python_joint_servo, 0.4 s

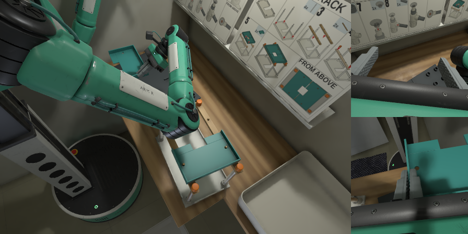R joints 42 19 -66 91 95 -110 77, 376 -32 1004, -77 10 -63, 12 99 1, 3. L joints 15 -4 2 135 25 -93 157, 556 155 1233, 75 -45 -48, -54 -84 -6, 110. Torso joints 847. Base. Camera 137 -609 1610, 34 44 -83, 84 -54 6
right.servo_j([0.740, 0.338, -1.151, 1.581, 1.658, -1.913, 1.349])
right.gripper.move(0.003)
left.servo_j([0.258, -0.066, 0.031, 2.354, 0.443, -1.631, 2.746])
left.gripper.move(0.110)
torso.move(0.847)
base.move(0.000, 0.000, 0.000)

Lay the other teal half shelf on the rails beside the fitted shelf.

right.servo_j([0.978, 0.394, -1.401, 1.588, 1.797, -1.975, 1.110])
right.gripper.move(0.000)
left.servo_j([0.258, -0.066, 0.031, 2.354, 0.444, -1.632, 2.747])
